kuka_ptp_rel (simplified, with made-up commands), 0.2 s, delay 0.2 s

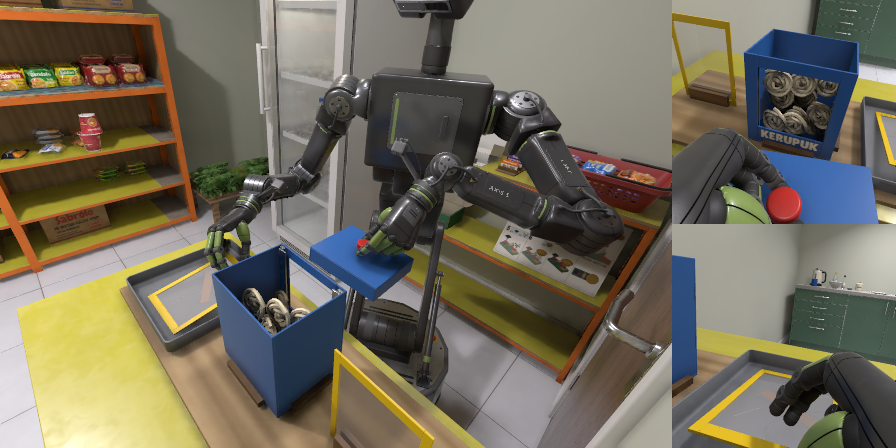R joints -16 25 18 121 -149 40 -146, 460 -348 889, 58 34 -74, 79 -48 39, 32, tips 15 21 124, 24 68 125, 7 68 125, -10 40 66, -21 40 59. L joints 59 27 -76 127 25 -75 111, 405 -71 970, 3 -64 -77, -100 -6 1, 9, tips 15 -31 124, 15 -65 125, 7 -45 63, -10 -43 56, -22 -42 51. Torso joints 427. Base. Camera 972 16 1360, -83 -21 -51, -28 96 5

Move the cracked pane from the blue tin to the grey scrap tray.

R: PTP_REL {A1 -0.83, A2 -0.24, A3 0.43, A4 1.83, A5 -0.45, A6 1.30, A7 0.67}
R: GRIP(15.3)
R: SET_thumb({thumb_x 0.3, thumb_y 10.5, thumb_z -2.9})
R: SET_index({index_x -1.0, index_y -6.1, index_z -1.0})
R: SET_middle({middle_x -0.9, middle_y -5.8, middle_z -1.8})
R: SET_ring({ring_x 0.0, ring_y 0.0, ring_z -2.0})
R: SET_little({little_x 0.9, little_y 0.2, little_z -2.1})
L: GRIP(0.0)
